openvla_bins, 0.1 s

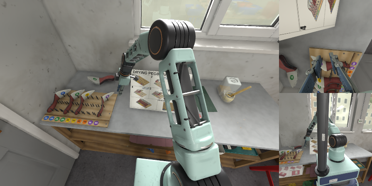R -145 -11 818, -31 60 74, 23 80 -55, 28. Base. Head 6 49. Camera 763, 0 -66 -75

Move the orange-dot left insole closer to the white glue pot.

148 134 119 124 138 152 52 128 128 128 128 128
